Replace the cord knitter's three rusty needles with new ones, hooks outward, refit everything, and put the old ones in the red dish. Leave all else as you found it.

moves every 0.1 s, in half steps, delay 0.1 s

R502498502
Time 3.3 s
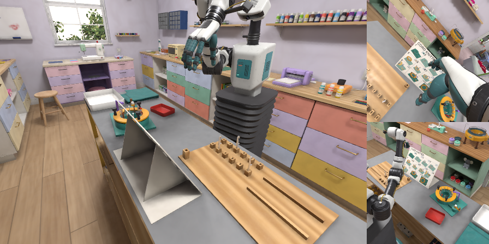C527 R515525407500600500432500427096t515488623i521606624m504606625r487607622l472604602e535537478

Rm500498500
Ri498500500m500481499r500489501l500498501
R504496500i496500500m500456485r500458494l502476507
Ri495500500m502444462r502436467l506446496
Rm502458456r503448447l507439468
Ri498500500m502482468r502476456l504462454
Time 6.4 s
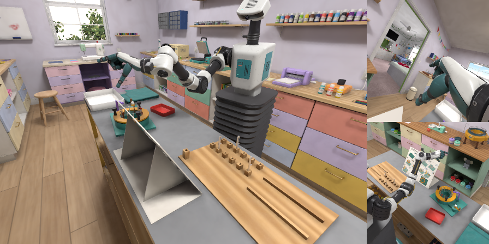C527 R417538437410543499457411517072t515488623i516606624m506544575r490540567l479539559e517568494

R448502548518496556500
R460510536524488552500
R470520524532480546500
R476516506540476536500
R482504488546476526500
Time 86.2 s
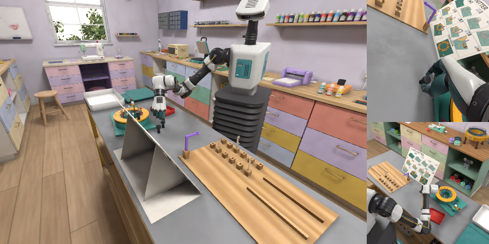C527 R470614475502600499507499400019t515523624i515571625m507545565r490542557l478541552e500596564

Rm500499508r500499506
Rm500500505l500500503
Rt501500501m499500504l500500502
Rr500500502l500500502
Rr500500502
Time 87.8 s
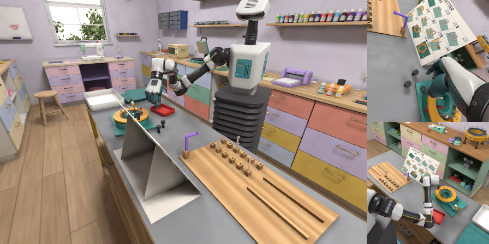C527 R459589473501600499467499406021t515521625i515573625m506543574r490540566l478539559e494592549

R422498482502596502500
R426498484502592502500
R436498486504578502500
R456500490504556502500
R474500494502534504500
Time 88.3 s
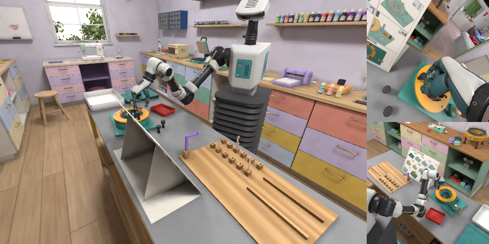C527 R440589468501600499410501457021t515522625i515573625m506543574r490540566l478539559e503592522

R490498498502516504500
hold
hold
hold
hold
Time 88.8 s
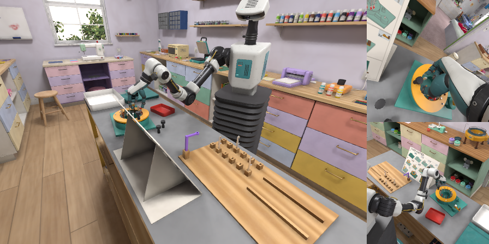C527 R437589468500600500406500467021t515522625i515573625m506543574r490540566l478539559e504592519

hold
R504512494
R506526490
R508532492
R506526496
R504514500
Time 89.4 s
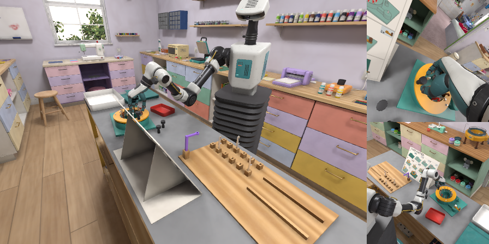C527 R438596466500600500406500466021t515522625i515573625m506543574r490540566l478539559e506595520

hold
R502496500
Rt500506500i500495500
Ri500489500
hold
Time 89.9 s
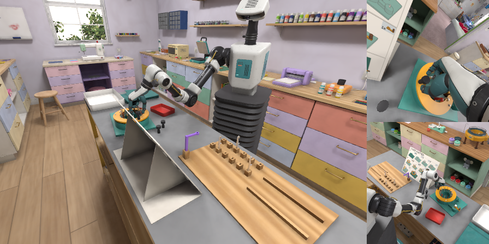C527 R438597466500600500406500466015t515526625i515569625m506543574r490540566l478539559e506595520

Rt500505500i500495500
Rt500505500i500500499
Rt500505499i501494499
Rt501512496i502485496m500500498r500501498l501500498
Rt501519493i503478492m501500497r500500497
Rt501520493i503477492m501500497r500500497l501500497
Rt502521493m500500497r500500497
Rm500500497r500500497l501500498
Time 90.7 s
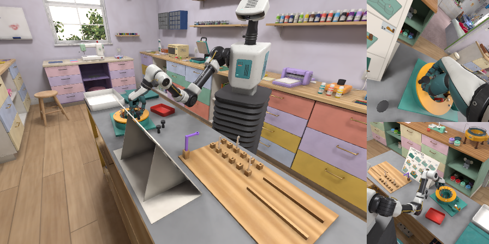C527 R438597466500600500406500466009t515529624i515564625m507543570r490540563l479539556e506595520

Ri504478492m500500497r500500497l500500498
Rm500500497r500500497l500500498
R504496502500498500500
R504496502500484500500m500500497r500501497l500501498
R504496500500468500500
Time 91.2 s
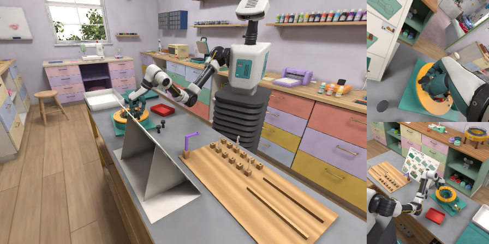C527 R438597466500600500406500465009t516529624i516564625m507543567r490540559l479539554e506595521

R504496500500456500500
R504496502500446500500m500501498r499501499l500501498
R502496502500436498500
R502496500500428498500
R504496502498430500500m500501499r500501499l500501500
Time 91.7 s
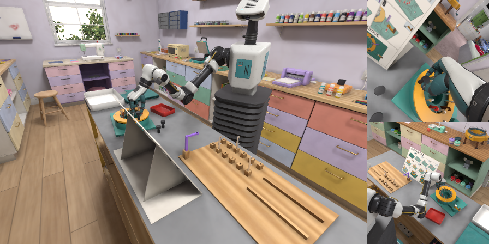C527 R438597466500600501438501421010t516529624i516564625m507544563r490541557l478541551e497592533

R504496502498432500500
R504496500500420498500
R504496500500408498500
R502496502500400500500
R502496502498402500500
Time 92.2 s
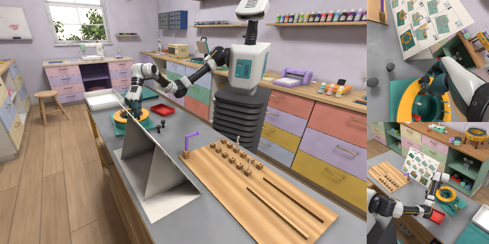C527 R438597466500600501500501400010t516529624i515564625m507545563r490542556l478542551e488582535

R504496502498414500500
R504494502500434500500t500515496i502483495r500501500
R504494502500462500500t500505499i501494499
Rt500499500i500501500r500499500
R504496502500498500500t500497500i500503500r500499500
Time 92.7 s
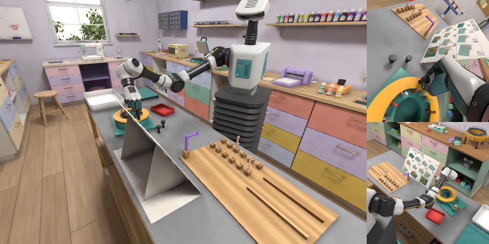C527 R438597466500600499556499417011t516528624i515564626m507545563r490543556l478542551e486571524

Rt500495500i500505500
Rt499493500i500507500m500499505r500498503l501498502
Rt499495500m500498507r500499506l500499503
Rt500498500i500502500m500499508l501498505
Rm500500506r500500503l500499503
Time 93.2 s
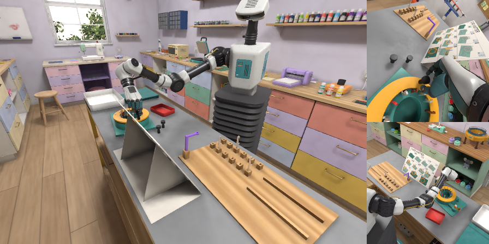C527 R438597466500600500556500417022t515521624i515573626m507543568r490540560l478541554e486571524

Rm499500505r500500502l500500502
R498496500502500502500t500496500i500504500m499500502r500500502l500500502
R476494500508500506500m500500502r500500502
R462494502514502510500m500500501r500500502
R476492514512506508500r500500502l500500502
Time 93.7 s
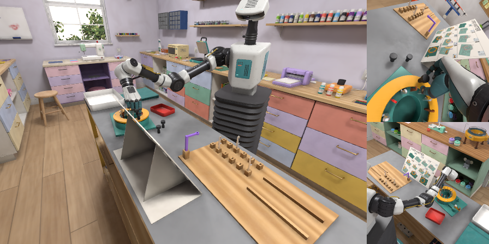C527 R434597466498600503556504417026t515519624i515576626m506543574r490540564l478540558e485565519

R502494526506510504500
R518496526502514502500
R526496518500516500500l501499501
R526498518500514500500i502495499
R522498522500514500500i503492499
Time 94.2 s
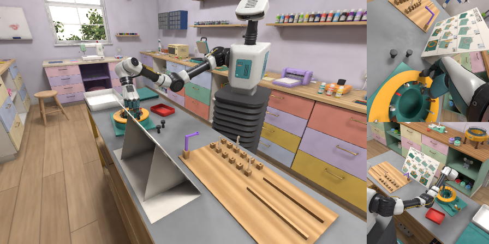C527 R435596470496600507546508412031t515518624i513583626m506543574r490540566l479539560e486574527

R514498528502514500500i503489499
R506498532502514500500i503486499
R502498538500516500500i501484499
R496498538500516500500i500482499
R474496522500516500500
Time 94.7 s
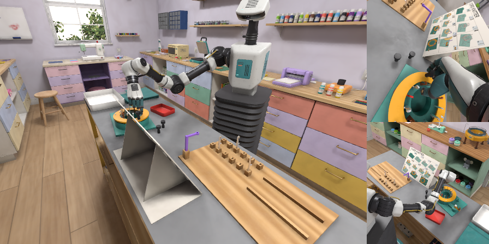C527 R438596477496600508534509406026t515517624i517574625m506543574r490540566l479539560e485578540

R460496498500514498500i499503501
R468494472500514500500i499507501
R490496456500514502500i499507501
R514494464500516502500i499504500
R530496482500516500500
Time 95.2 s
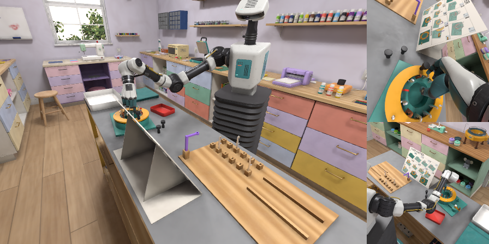C527 R431596472498600508521509403027t515518624i516575625m506543574r490540566l479539560e486576532

R534496494500514500500
R534496498500514500500
R534496504500514500500i502496500
R530498514500512500500i503492500
R522498522500512500500i503490500
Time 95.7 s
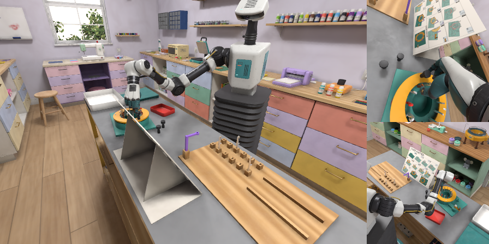C527 R439596471499600508506508401031t515518624i514585625m506543574r490540566l479539560e488582538

R516498530502514500500i503487500
R514498534502516498500i501485499
R508498538502516500500i500484499
R484498530500514500500
R462496516500514500500i499502500
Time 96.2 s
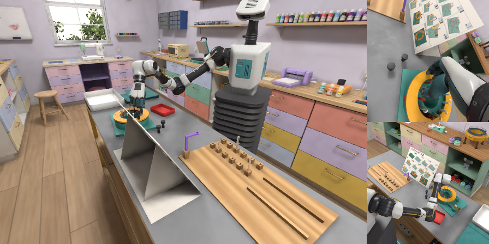C527 R441596478500600509494509401024t515517624i517570625m506543574r490540566l479539560e487583550

R460496488500514500500i499506501
R476496464500514500500
R502496460500514500500i499504500
R522494472500516502500
R530494484500516502500
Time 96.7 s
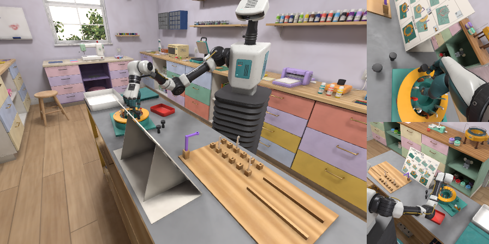C527 R435596473502600509479509403027t515518624i514576625m506543574r490540566l479539560e489584540

R532496488500514500500
R534496492500512500500i502497500
R534496500500512500500i503492500
R530498512500512498500i504489500
R526498520502512498500i503486500
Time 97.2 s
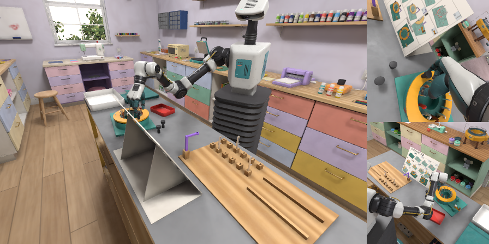C527 R441596470502600508468508406032t515518624i514586625m506543574r490540566l479539560e492588541

R526498526502514500500i501484500
R522498530502516500500i500484499
R496498534500516500500i499492499
R470498530500514500500i499503500
R458498506500514500500i499506500
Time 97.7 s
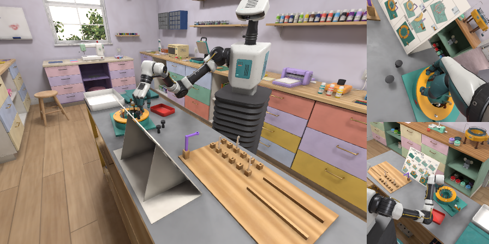C527 R443596478504600508455508411024t515518624i516569625m506543574r490540566l479539560e491588550

R464496478500514500500i499506500
R488494464500514500500
R512494466500514500500
R520496474500514502500
R524496478500514502500i501501501
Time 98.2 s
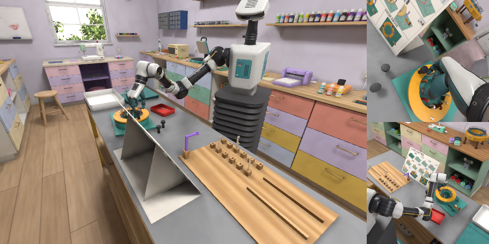C527 R438596473505600507444509418027t515518624i514576625m506543574r490540566l479539560e494590538

R530496482500514500500
R534496488500512500500
R534498500500512500500i504490500
R534498510500514498500i503486500
R534498516502514498500i502484499
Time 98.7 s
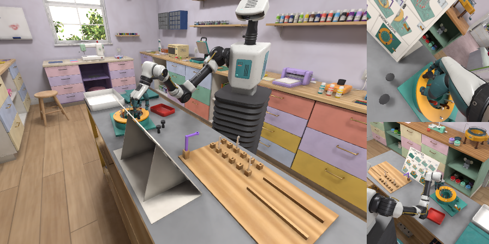C527 R445595469506600505432508427032t515517624i517585626m506543574r490540566l479539560e499594533

R530500520502514500500i500484499
R508498532502514500500i500491498
R488498540502514500500i499502500
R486496530i498506501
hold
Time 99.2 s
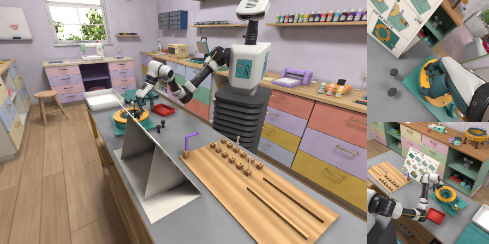C527 R446596477506600506424509435025t515518624i516573625m506543574r490540566l479539560e498595540

hold
R504496498500500500500
R500496498500502500500
R480496494500506500500
R464496486500512500500
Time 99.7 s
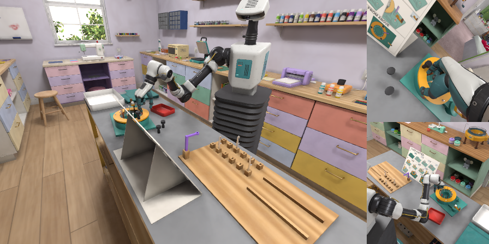C527 R445596477507600506424509436027t515518624i515576626m506543574r490540566l479539560e498594539

R474496474500514500500
R498496466500514500500
R510496468500514502500
R514496472498514502500
R520496478498514500500
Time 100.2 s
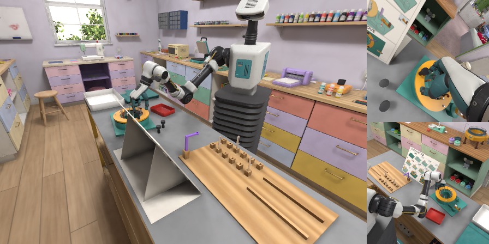C527 R441596470507600505415509448029t515518624i513580626m506543574r490540566l479539560e502594526

R526496482500514500500i503496499
R532496490500514500500i503492499
R534498496500514500500i503488499
R536498502500514500500i502485499
R536498510502514500500i500483499
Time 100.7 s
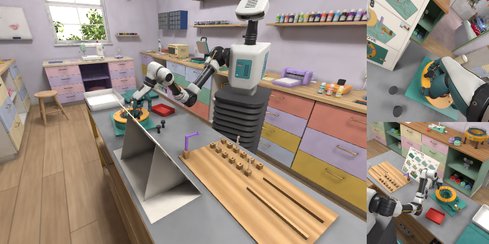C527 R447596466508600503410508458031t515517624i517583625m506543574r490540566l479539560e508596520

R522496530502514500500i499492499
R500496544500514500500i499502501
R472498536500516500500i499505501
R458498512500516500500i499505501
R468496486500514500500
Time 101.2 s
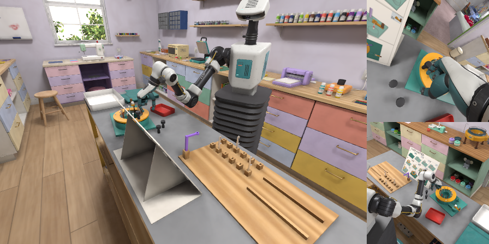C527 R445596473508600502404509472026t515518624i516575625m506543574r490540566l479539560e506597524

R486494470500514500500
R498494468500514500500
R502494470500514500500
R510496470500514500500
R518496474500512500500i503494500
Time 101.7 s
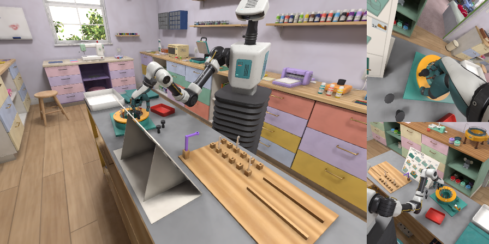C527 R442595467509600502401509486031t515518624i513583626m506543574r490540566l479539560e508593514

R526498480498512500500i503491500
R532496486498514500500i503487499
R538498488500514500500i502484499
R538498494502514500500i500482498
R530496520500514500500i499492499
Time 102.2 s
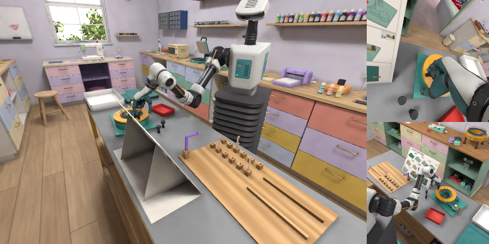C527 R448595462509600500400509497026t515517624i517574625m506543574r490540566l479539560e515593508

R516496544500514500500i499503501
R488498546500516500500i499506501
R464498528500516500500i499505501
R464498500502514498500
R476496478500514500500
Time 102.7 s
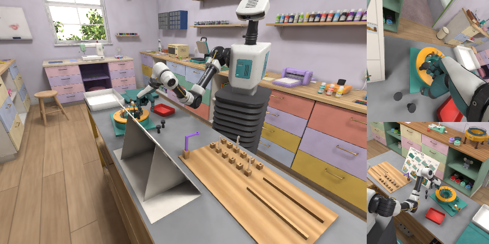C527 R445596470509600499401509512027t515518624i515576625m506543574r490540566l479539560e511593512

R488494472500514500500
R490494474500512502500t500501500i501498500
R480496482500506510500t500507499i502490499m500500499r500500499l500500499
R472498494502502518500t500513498i503482498m500500497r500500497l500500497
R480498502502500514500t501518496i503478496l501500497
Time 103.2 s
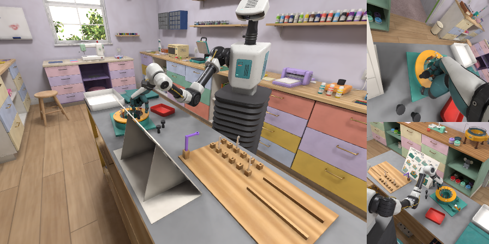C527 R440596465505600499402505521023t515521624i515575625m506543574r490540565l479539559e511590507

R494496504t501517496i502482495m500500497r500500497
Rt501515496i502483495m500500497r500500497l501501497
R502494502500494502500t501515496m500500497
R502494502500474502500t501516496m500500497r500500497
R502494502500450500500t501517495i502483495m500500497r500500497l500500498
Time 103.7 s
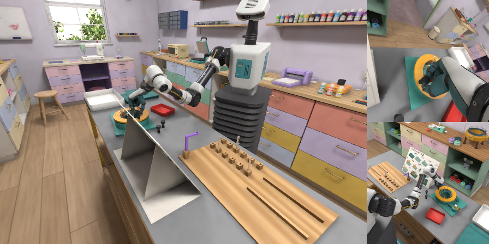C527 R438596466500600500402500517009t516530623i516565624m506543569r490540561l479540555e510591509

R502494502500424500500t500518495m500500497l500500498
R502494504500404502500m500500497r500501497l500500498
R502492504500396502500
R502492502500394500500m500501498l500501499
R502492502498392500500
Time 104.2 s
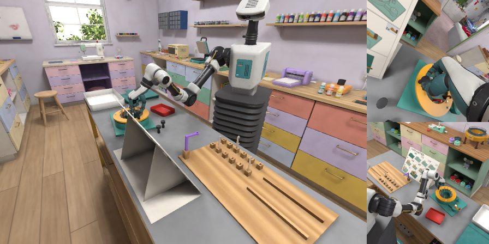C527 R438595466500600501417501444009t517530624i515565625m506543564r491541557l479540552e500593528

R502492502498394500500m500501499r499501499l500501499
R502492502498394500500
R500492500498394498500
R500492500498396498500
R500492500498398500500t498517494i503482494r500501499l500501500
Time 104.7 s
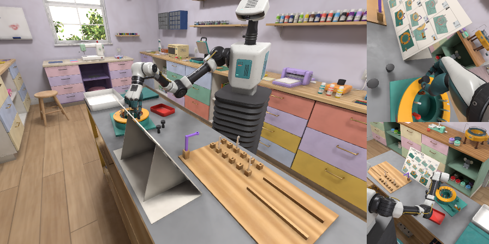C527 R438595466500600501508501400009t517530624i515565625m506545563r490542556l478541551e488581535

R502492500498412500500
R502492500498430500500
R502490500498460500500
hold
Rt497516495
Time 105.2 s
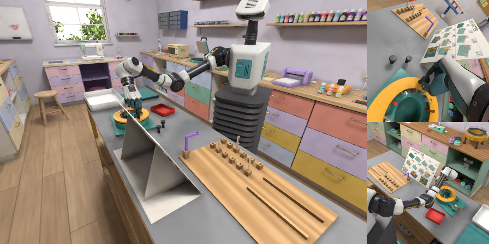C527 R438595466500600500555500417009t517531623i515565625m506545563r490543556l478542551e486571524

hold
Rt497512496i502486496
Rt500504499i501495499
Rt501499500i500501500
Rt501497500i500503500
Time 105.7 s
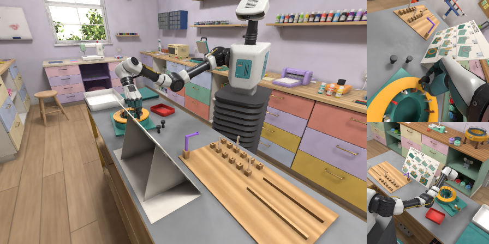C527 R438595466500600500556500417010t517530624i515566625m506545563r490543556l478542551e485570524

Rt500496500i500504500
hold
Rt499496500m500499502r500499502l500499501
Rt499497500i500501500m500499506r500499504l501498503
R504498502500504500500t498497500i500501500r500498507l501498506
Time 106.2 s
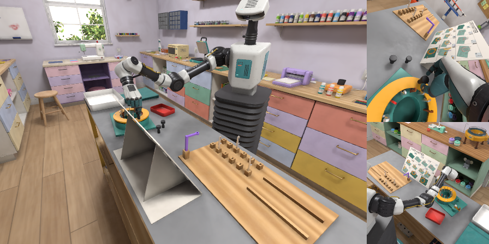C527 R437595466500600500556500417017t517525624i515570625m506544564r490542557l478541552e485570523

R504500502500526500500t498498501i500501500m500500506r500499506l500500504
R504502502500554500500i500501500m500500506l500499502
R504502502500578500500r500500502l500500502
R504498502500596500500m500500502r500500502
R504496500500606500500m500500501r500500502
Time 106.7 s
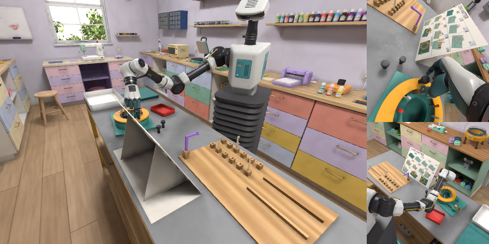C527 R437596466500600501505501400020t515522625i515572625m506543573r490540564l478540558e488582536

R504496498498608500500r500500502l500500501
R504498498498610500500
R502498500500608500500l501500501
R502498500502610500500
R504496500502610500500l501499501
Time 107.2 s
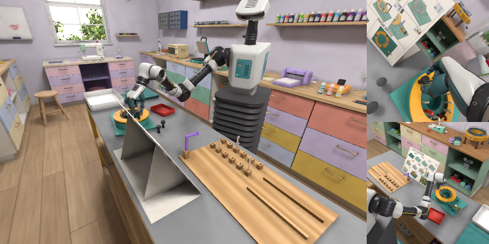C527 R437596466501600499425500433020t515522625i515572625m506543574r490540566l479540559e501594528

R506496500502594500500
R504496500504574500500t500506500i500496500
R504498500504544500500
R504498500t500506500i500496500
Rt500505500i500495500
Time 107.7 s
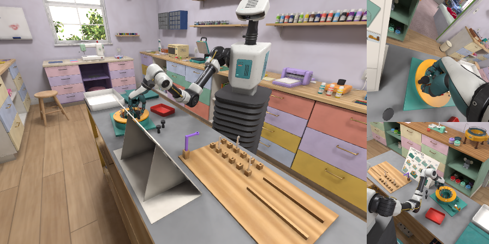C527 R438596466500600499400500493013t515527625i515568625m506543574r490540566l479539560e509593514

Rt500500499
Rt500500499i500495500
Rt501508498i501494498r500500499l500500499
Rt501517496i502487496m500500497r500500497l500500498
R504496500500498500500t502524493i503481493l501500497
R502496500500476500500t502522493m500500497r500500497
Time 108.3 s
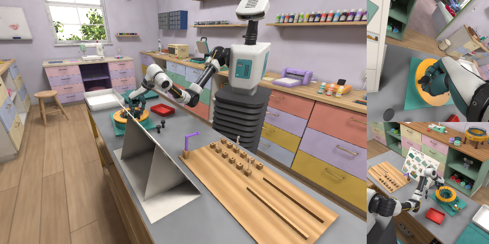C527 R438596466500600500400500493009t515529624i516565625m507543572r490540564l479539558e509593514

R502494500500448500500i503480493m500500497r500500497l501501497
R502494500500422500500m500500497r500500497
R500492500498402500500t502521493m500500497r500500497l500500498
R502492500498392500500m500500497r500500497l500500498
R504492502498390500500
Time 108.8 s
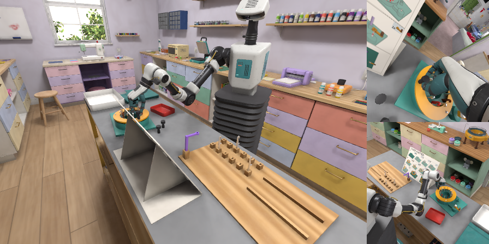C527 R437595466500600501431501428009t515530624i515565625m507543567r490540560l479539554e498592531

R504492500498390500500m500500497r500501497l500501498
R502492500498390500500
R502494500498392498500
R502494500498396498500m500501498r499501499l500501499
R502494500498408498500
